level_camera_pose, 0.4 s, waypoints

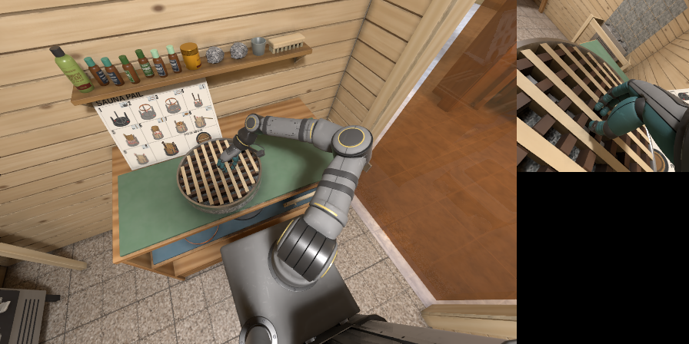R -117 640 446, -10 99 -2, -92 -10 -39, 18, tips 12 24 104, 20 54 105, 6 55 105. Base. Head -22 56. Camera 720, 0 83 55, 100 0 0
R471660361490599498408490461018t500500500i500500500m500500500 B500500500 E500500

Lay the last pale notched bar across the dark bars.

R471655361490599498408490461019i500501501
